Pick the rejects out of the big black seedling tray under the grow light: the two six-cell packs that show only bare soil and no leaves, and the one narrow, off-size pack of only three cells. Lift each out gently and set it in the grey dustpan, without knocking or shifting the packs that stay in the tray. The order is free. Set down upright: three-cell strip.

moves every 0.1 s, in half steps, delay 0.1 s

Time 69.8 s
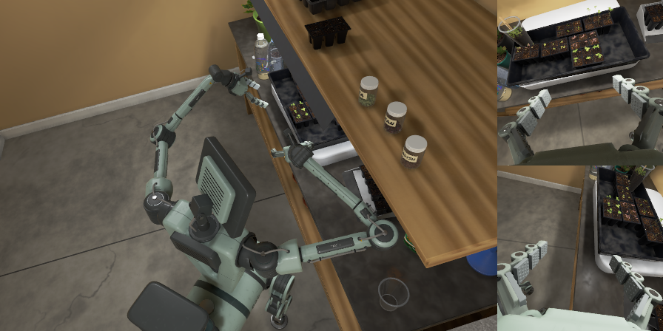C551 R506779492486564575598500518116e567759382 L482768559567572517525500403116e378770513

hold
hold
hold
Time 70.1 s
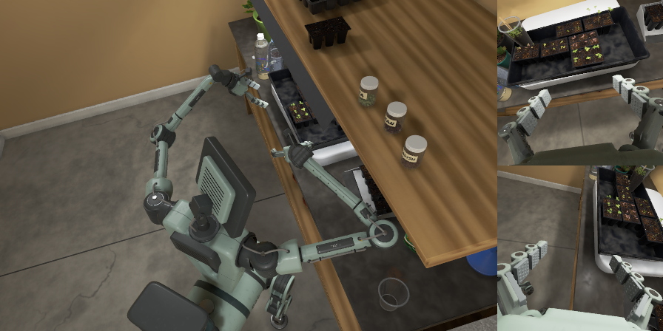C551 R506779492486564575598500518116e567759382 L482768559567572517525500403116e378770513

done
